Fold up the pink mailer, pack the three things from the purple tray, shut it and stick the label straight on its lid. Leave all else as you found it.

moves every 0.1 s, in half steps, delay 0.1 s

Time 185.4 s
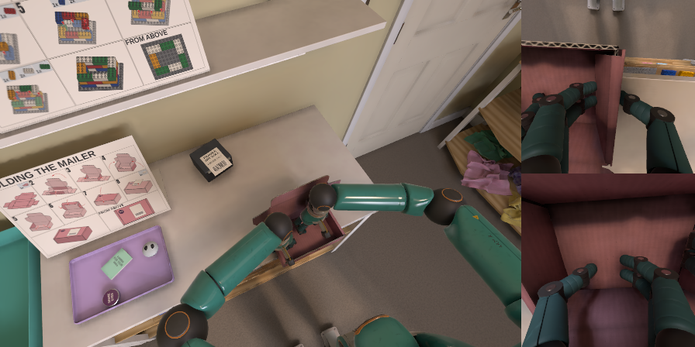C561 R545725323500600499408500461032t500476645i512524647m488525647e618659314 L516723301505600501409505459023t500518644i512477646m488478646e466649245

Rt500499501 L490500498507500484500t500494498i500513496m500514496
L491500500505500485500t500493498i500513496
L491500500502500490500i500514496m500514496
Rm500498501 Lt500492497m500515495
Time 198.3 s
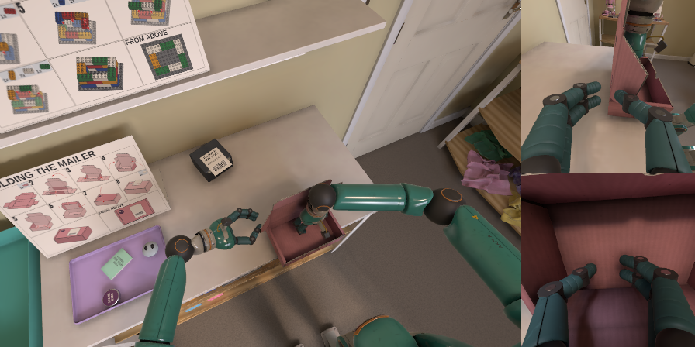C561 R545725323501600499408500461032t500475646i512524647m488524647e617659314 L500698313582538543547500412017t500517645i512482646m488482647e452664216

L535502492499500497500t500504502
L531502503t500506502
Rm500500501 L523502517t500507502
L510502527t500507502
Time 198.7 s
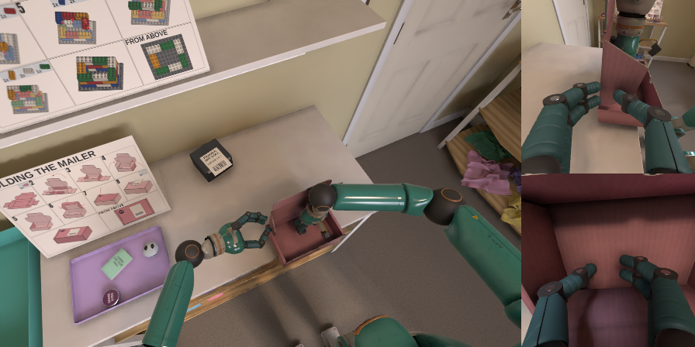C561 R545725323501600499408500461032t500475646i512524647m488524647e617659314 L507698312582538543547499412018t500518645i512482646m488482647e452665214

L510502531t500497501i500504501m500505500e509496528
L520504529t500494500
L529504529t500493499i500505500m500506500
L532504526t500493499i500506500m500501500
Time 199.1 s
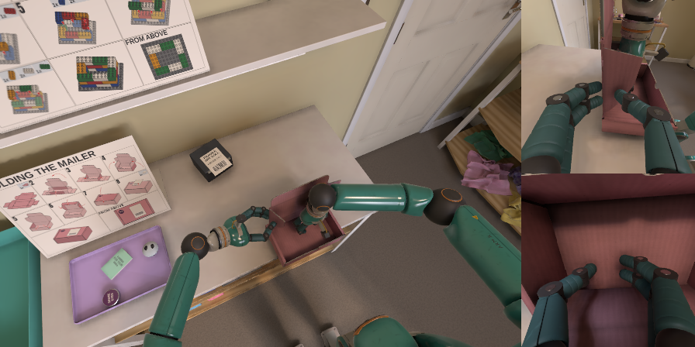C561 R545725323501600499408500461032t500475646i512524647m488524647e618659314 L511698318582537543546499411013t500516646i512485647m488486647e454665219

Rm500501500 L534502527t500499500i500506500
L537502530t500499500i500501499m500502499
L528502526t500495498i500504498m500506498
L513502515t500488494i500507496m500510496
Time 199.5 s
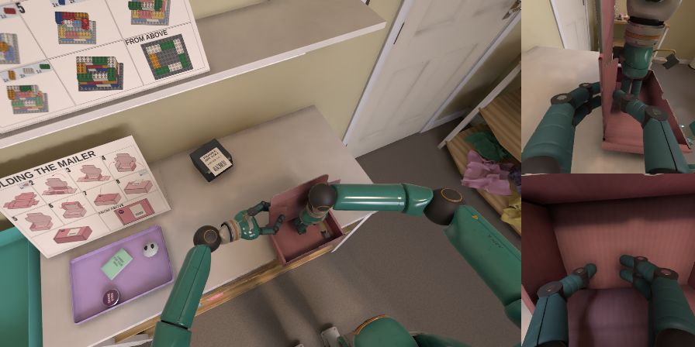C561 R545725323501600499408500461032t500475645i512524647m488524646e618659314 L517698322582537543546499411009t500514646i512488647m488487647e457666223

Lt500485493i500510495m500512495
Lt500487494i500510496m500510496
Rt500498501
hold
Ri500501502m500500501 L497504503t500494497i500505498m500505498
L493504501t500499500i500500499m500500501
L492504498t500501500i500498500m500498500
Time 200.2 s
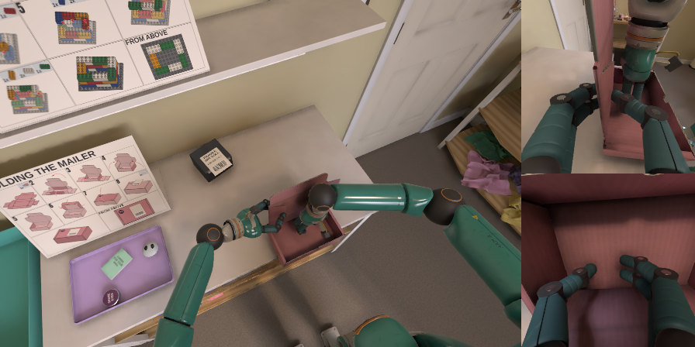C561 R545725323501600499408500461032t500475645i512524647m488524646e617659314 L518698323582537543547499412005t500512644i512490646m488490646e458666225

L488504497t500502500i500497500m500497500
L476502489t500504499i500496500m500496499
L457502478t500505500i500495500m500494500
Ri500502501 L439502465t500505500e476490461
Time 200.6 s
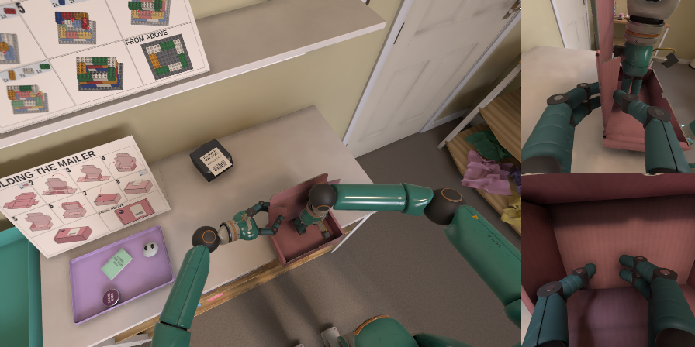C561 R545725323500600499408500461032t500475645i512524647m488523647e618659314 L514698320582538543547499412013t500516645i512486646m488486646e456666223

Rt500499501 L431502453500500500500t500504501i500496501m500496501e471486447
L444498446501508507500t500509501i500491501m500491501
Ri500503501m500502500 L462496448506522516500t500516500i500483500m500483500
L480492453511534525500t500522500i500477500m500476500
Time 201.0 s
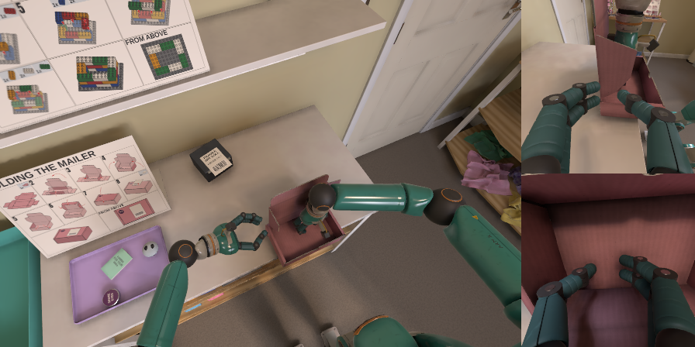C561 R545725323500600499408500461032t500474645i512524647m488523647e618659314 L501697309582540540543502410028t500524646i512479647m488479647e451663213

Rm500502501 L491492456510542531500i500481500
Rt500499501 L498488457511546534500
L498488455513546534500
L498492466509534528500
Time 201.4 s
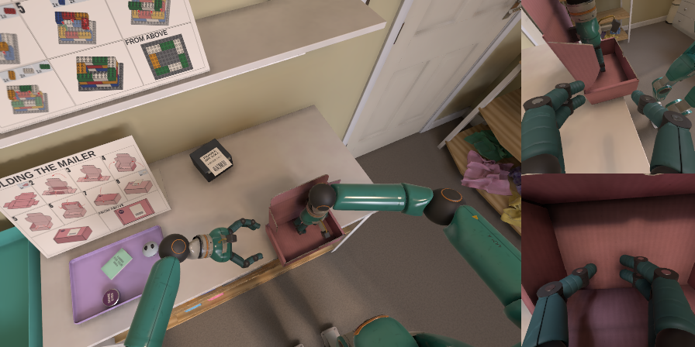C561 R545725323501600499408500461032t500475645i512524646m488524646e617659314 L499695298580557519510518402068t500543646i512458647m488458647e448656213

L498498486502516514500
hold
hold
hold
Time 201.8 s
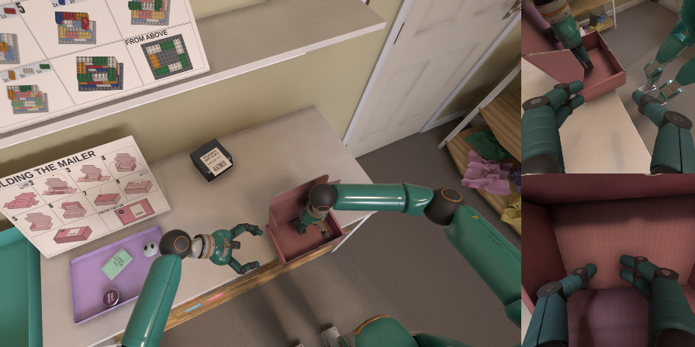C561 R545725323501600499408500461032t500475645i512524646m488524646e618659314 L499694294576564511497521402069t500544646i512457647m488457647e448652214

L499496488505520513500
Ri500502502 L499492473511538529500e496464514
Rt500499502 L498490479513542534500
L498494490514542537500
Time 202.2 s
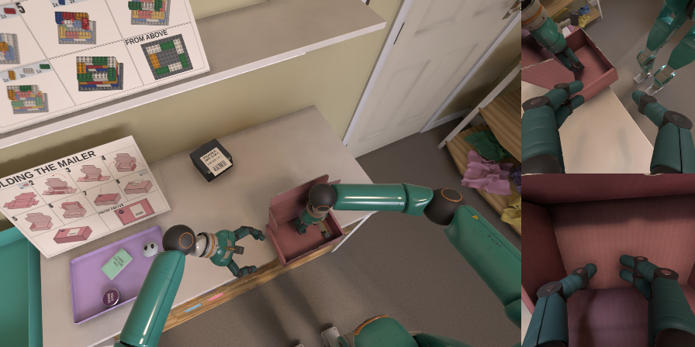C561 R545725323500600499408500461032t500475645i512524646m488524646e618659314 L498693290568574502476524406069t500544646i512457647m488457647e447648215

L499496497513542539500
L498496499513540539500
L499496497514540537500
Rt500498501 L500496496514542537500
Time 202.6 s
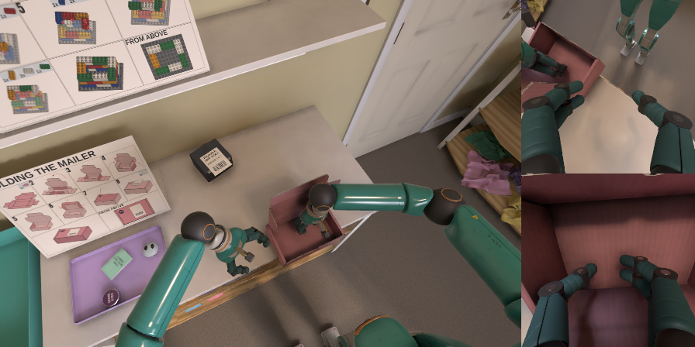C561 R545725323501600499408500461032t500475646i512524647m488524647e617659314 L497692288543590493442522422069t500544646i512457647m488457647e448642221

L498496495513542539500
Ri500502501 L497496497513540539500
L500496496514540537500
Ri500502501 L500496496513538534500
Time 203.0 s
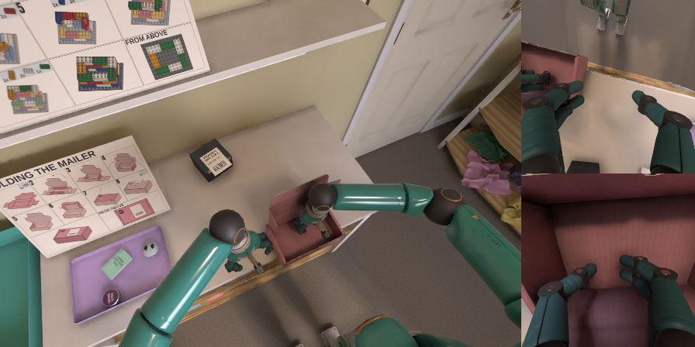C561 R545725323501600499408500461032t500475646i512524647m488524647e617659314 L496691287513599495416508446069t500544646i512457647m488457647e450637226

L498498499508524521500e505482509
hold
hold
hold
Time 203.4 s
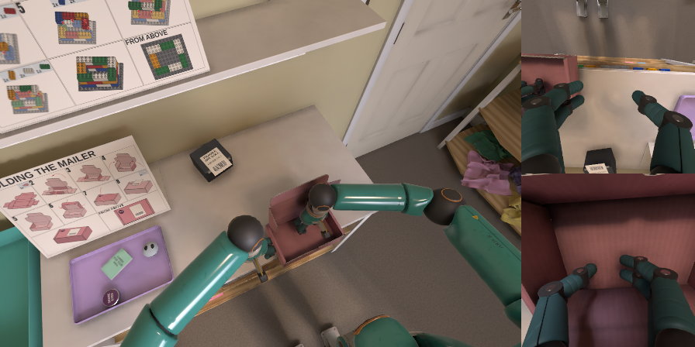C561 R545725323501600499408500461032t500475646i512524647m488524647e617659314 L496690286500600499409499459069t500544646i512457647m488457647e451633228

R507520499
R505510498498498499500t500498500m500501500
R496506494506490501500
R485504489515480505500i500501500
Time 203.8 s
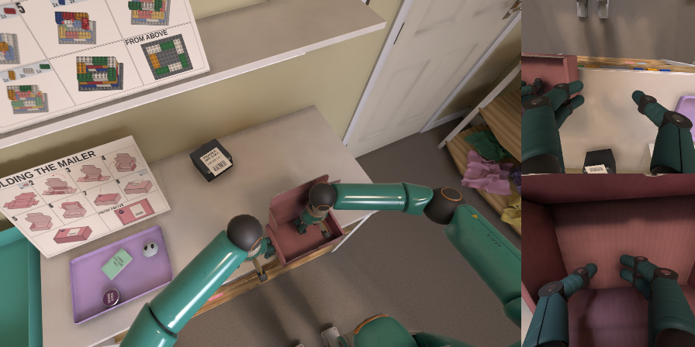C561 R545725323501600499409500460032t500475646i512524647m488524647e618659314 L496691287500600499409499459069t500544646i512457647m488457647e451633228

R481502485519474507500
R480502486520474505500t500501500m500499500
R478502499515480505500
R478504514509488504500i500503501
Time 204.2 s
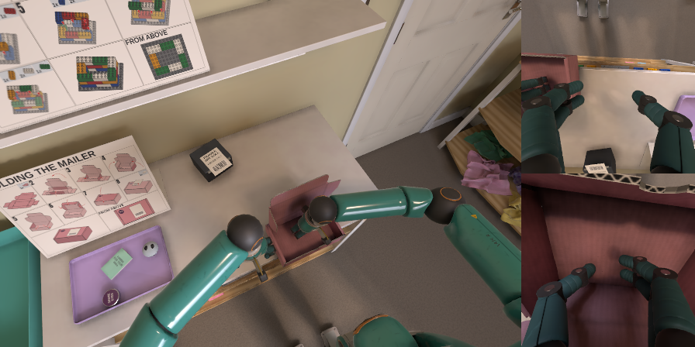C561 R540724321495599514418504443033t500474646i512524646m488524647e617658314 L496690287500600499409499459069t500544646i512457647m488457647e451633228

R480504530504494502500t500501500i500503501
R482506540
R482506544
R481506542
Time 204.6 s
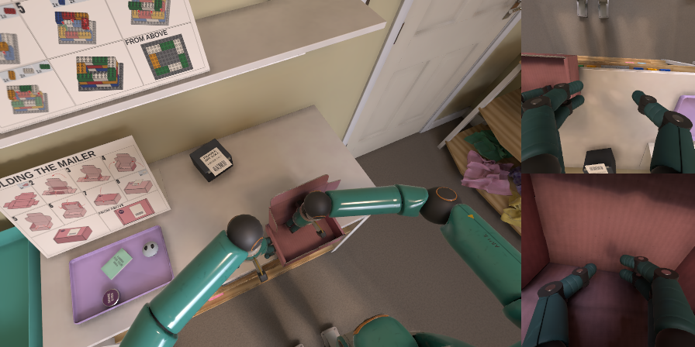C561 R536724330493599516420504441032t500475646i512525647m488524647e613657313 L496690287500600499409499459069t500544646i512457647m488457647e451633228

R481506542
R482506544
R480506544
R483504536i500501501
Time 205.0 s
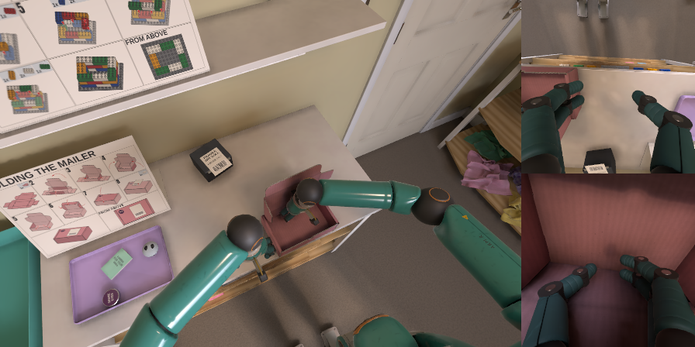C561 R533724338493599515420504441032t500475646i512525647m488524647e609656313 L496690287500600499409499459069t500544646i512457647m488457647e451633228

R497492505
R513476477498504499500
R522464471493512497500i500499500
R524460476485520493500i500498499
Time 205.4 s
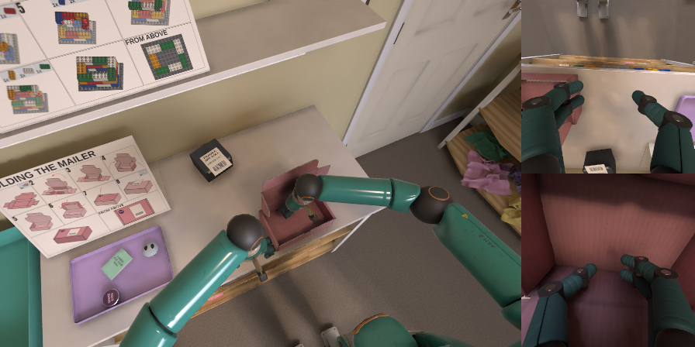C561 R533720337494599514418504442033t500475646i512526648m488524647e607655313 L496690287500600499409499459069t500544646i512457647m488457647e451633228

R523460480479526493500
R524458480479526493500t500505500i500494499m500495500e507478508 L500504500
R533446485485518495500t500506500i500494500e523472513
R547432493490512498500m500494500
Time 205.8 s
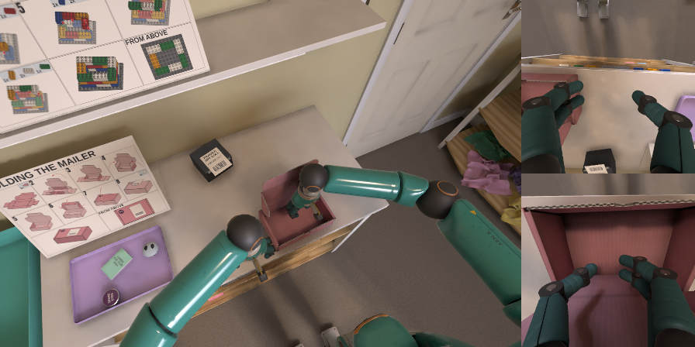C561 R538710333500600501409501458028t500477646i512522647m488522647e610651315 L496691287500600499409499459069t500544646i512457647m488457647e451633228

R569440508483518503500t500505500i500495500m500495500
R588460523472528507500t500504499i500497499m500497499
R601476535467534509500t500509497i500493498m500493498
R603482539466536513500t500503499i500498499m500498499
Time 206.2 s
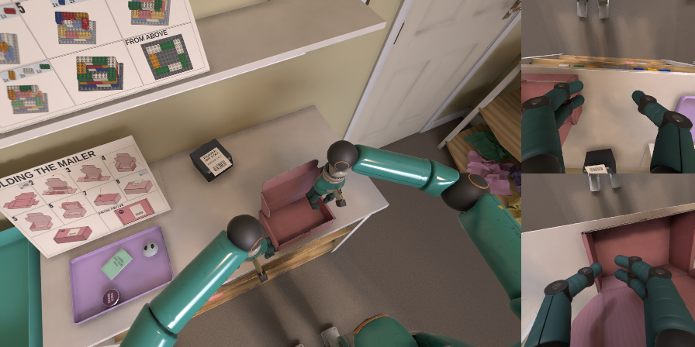C561 R555698335495599487404492474016t500483645i512517646m488516646e624647318 L496691287500600499409499459069t500544646i512457647m488457647e451633228

R605484539464536512500t500505498i500496499m500496499
R598484536466534511500t500496502i500501501m500502501
R561490521480522506500
Ri500502501
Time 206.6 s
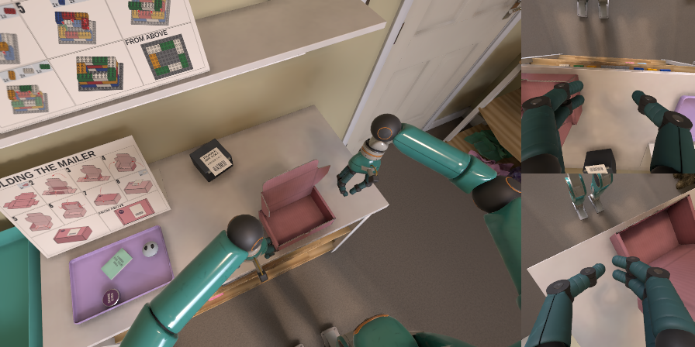C561 R577694342479592466402480505012t500485645i512514646m488515646e646648316 L496690287500600499409499459069t500544646i512457647m488457647e451633228

R500502500500500500500
hold
R507502499502498501500e509492500
R544496490510486507500
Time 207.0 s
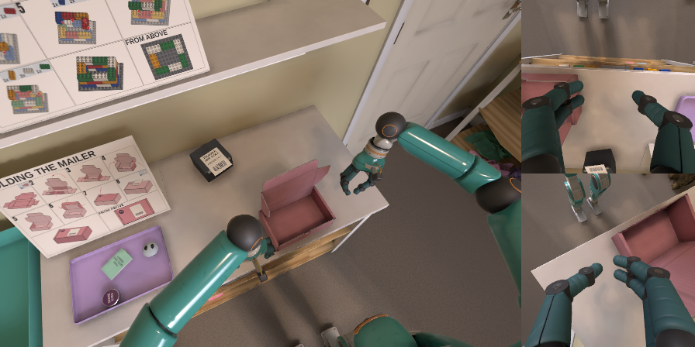C561 R577694342479592466402480504015t500483646i512515646m488515646e647648316 L496691287500600499409499459069t500544646i512457647m488457647e451633228

R583488481520474514500
R603486477525468518500
R604486475525468518500
R604486475523468517500
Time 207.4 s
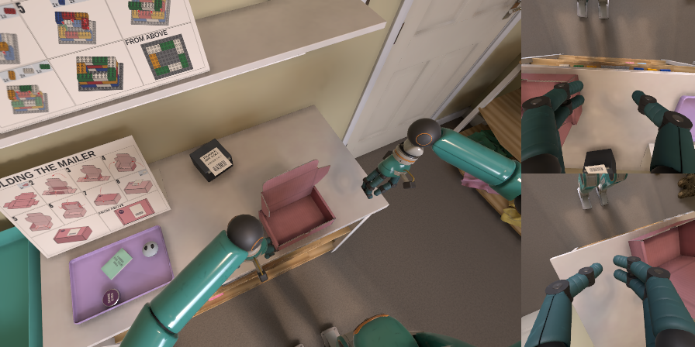C561 R595691338475594477406471482015t500483646i512515646m488515646e665646310 L496691287500600499409499459069t500544646i512457647m488457647e451633228

R596488478521468516500
R559492487513480510500
R520498496
hold
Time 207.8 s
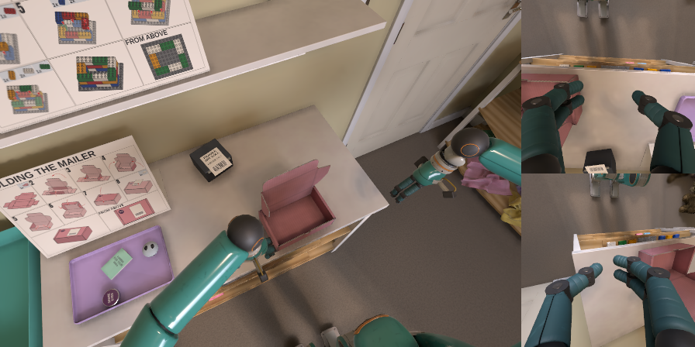C561 R611689335469594484414466462015t500483646i512515646m488515646e686639297 L496691287500600499409499459069t500544646i512457647m488457647e451633228

hold
R500500500500500500500
hold
B503502500
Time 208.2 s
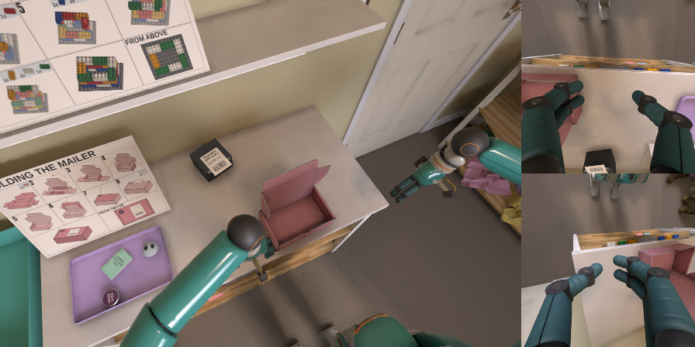C561 R611689335470594484414466462015t500483646i512515646m488515646e686639297 L496691287500600499409499459069t500544646i512457647m488457647e451633228

B512509500
B525517501
B535524501
B540527501
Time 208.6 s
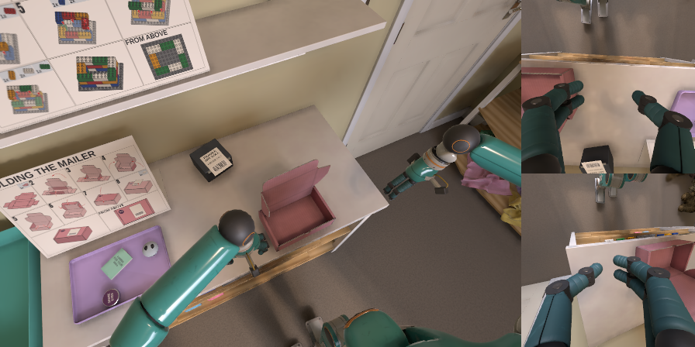C561 R601689340469594484414465462015t500483646i512515646m488515646e676639303 L486690292500600499409499459069t500544646i512457647m488457647e441633233

B540527501
B534524501
B524517500
B512508500
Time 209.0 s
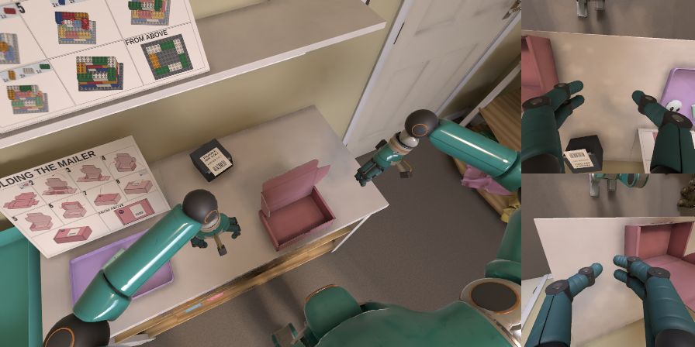C561 R584689351470594483414466461015t500483646i512515646m488515646e660639313 L469691302500600498409500459069t500544646i512457647m488457647e425633242

hold
hold
hold
hold
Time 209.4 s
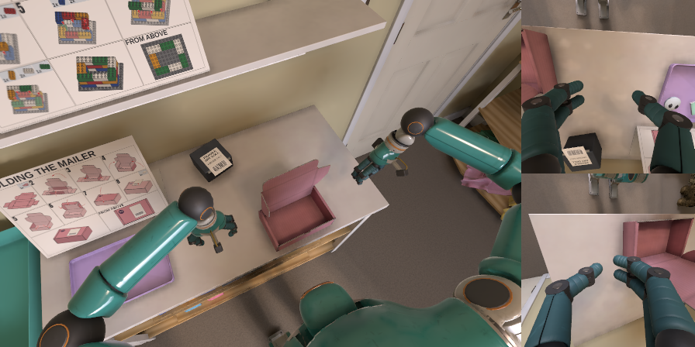C561 R585689350470594484414466461015t500483646i512515646m488515646e659639314 L470690302500600499409499459069t500544646i512457647m488457647e425633243

hold
hold
hold
hold
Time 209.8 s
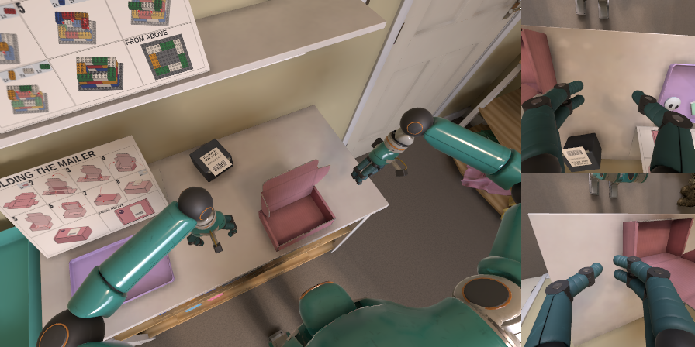C561 R584689351470594484414466461015t500483646i512515646m488515646e659639314 L469691302500600498409499459069t500544646i512457647m488457647e425633243

hold
hold
E511499
E534496
E556494
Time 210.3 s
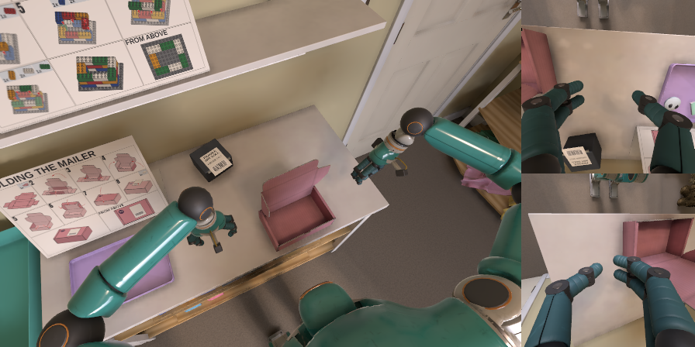C561 R584689351470594484414466461015t500483646i512515646m488515646e659639314 L469691302500600499409499459069t500544646i512457647m488457647e425633243

E563493
E548495
hold
hold
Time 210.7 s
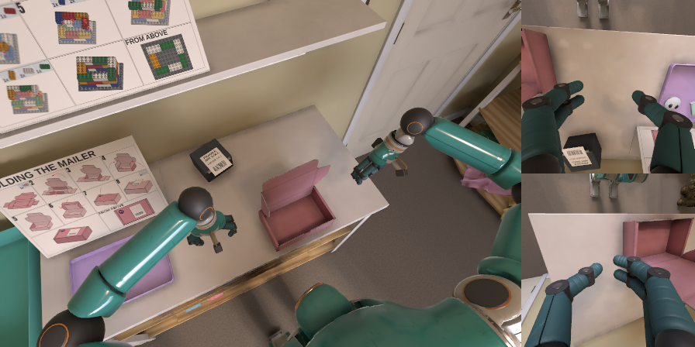C561 R584689351470594484414466461015t500483646i512515646m488515646e659639314 L469691302500600499409499459069t500544646i512457647m488457647e425633243

hold
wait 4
Lt500504501i500497501m500497501
Lt500512502i500488502m500487502
Lt500522502i500482502m500481502
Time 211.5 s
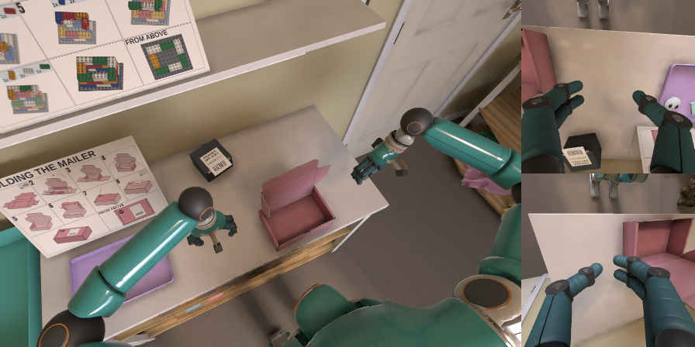C561 R584689351470594484414466461015t500483646i512515646m488515646e659639314 L469691302500600499409499459073t500546646i512455647m488455647e425633243

Lt500524500i500474499m500474499
Lt500519498
Li500487498m500488498
Lt500505499i500495499
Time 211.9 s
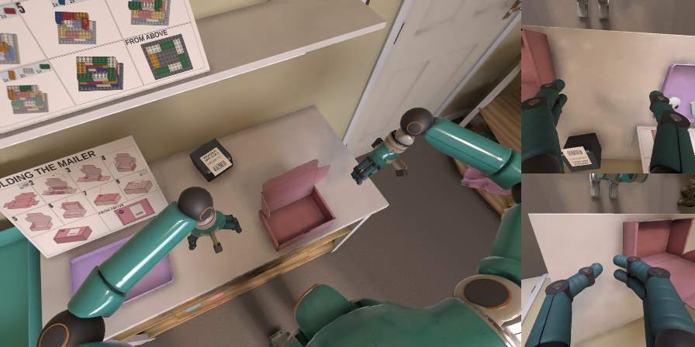C561 R584689351470594484414466461015t500483646i512515646m488515646e659639314 L469691302500600499409499459126t500572647i512429647m488429647e425633243

hold
L497500500500498500500t500498500i500502500m500502500
L471504496500480500500t500489500i500511500m500511500
L437510490500456500500t500489500i500512500m500512500
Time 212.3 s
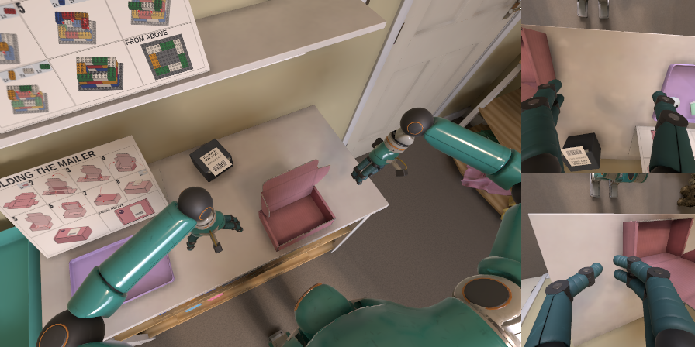C561 R584689351470594484414466461015t500483646i512515646m488515646e659639314 L467691302500600498412499453124t500571646i512430647m488430647e424633241

L417514486500442500500t500490499i500511499m500511499
L414514486500440500500t500493499i500510499m500510499
L414514489500440500500t500494500i500511500m500511500
L414514489499440502500t500494500i500512500m500512500
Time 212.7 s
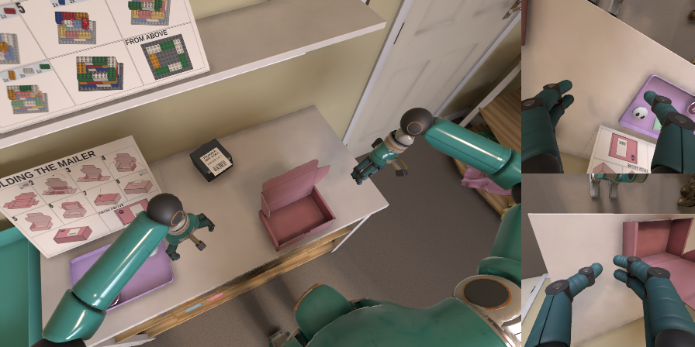C561 R584689351470594484414466461015t500483646i512515646m488515646e659639314 L451694299501600499436499423100t500560646i512443646m488443646e420633233

L415514487499442502500t500494499i500513498m500513498
L415514487502442501500t500493499i500512494m500512494
L415514487502442501500t500492499i500507495m500507495
L415514487499442502500t500491500i500505494m500505494e494494476
